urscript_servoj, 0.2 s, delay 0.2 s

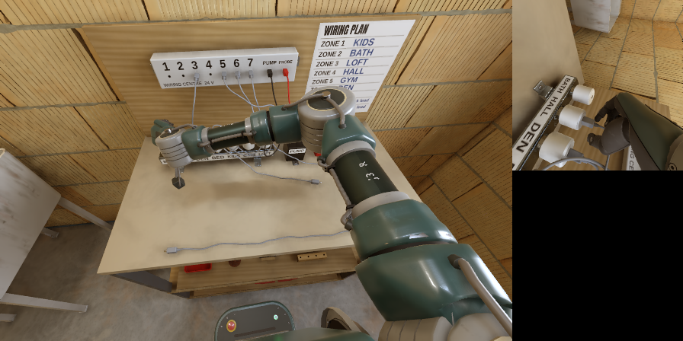R joints 88 7 -105 89 19 -57 21, 643 166 145, 81 -27 -52, 31 95 -2, 12, tips 15 27 125, 15 67 126, 6 42 72, -10 40 63, -22 39 58. Torso joints 743. Base. Head -9 52. Camera 129 -13 577, 60 -9 -79, -15 -99 0
servoj([1.5369, 0.1181, -1.8302, 1.5579, 0.3279, -0.9872, 0.3718])
rq_move(222)
set_thumb([0.015, 0.027, 0.125])
set_index([0.015, 0.067, 0.126])
set_middle([0.006, 0.042, 0.072])
set_ring([-0.010, 0.040, 0.063])
set_little([-0.022, 0.039, 0.058])
set_torso([0.743])
set_base([0.000, 0.000, 0.0000])
set_head([-0.1516, 0.9099])

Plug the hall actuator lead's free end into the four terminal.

servoj([1.5471, 0.1177, -1.8236, 1.5807, 0.3386, -1.0094, 0.3695])
rq_move(210)
set_thumb([0.015, 0.024, 0.125])
set_index([0.015, 0.069, 0.125])
set_middle([0.006, 0.043, 0.074])
set_ring([-0.010, 0.040, 0.066])
set_little([-0.021, 0.039, 0.060])
set_base([0.000, 0.000, 0.0001])
set_head([-0.1528, 0.9094])
